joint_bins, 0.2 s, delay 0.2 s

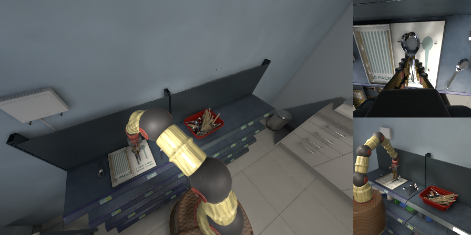R joints -36 29 35 77 12 36 8, 529 399 78, -3 12 -99, 31 -94 -13, 15. Torso joints 447. Base. Camera 55 180 956, 65 -14 -75, -20 -98 0

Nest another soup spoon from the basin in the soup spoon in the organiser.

128 134 129 124 131 127 127 16 128 128 128 128
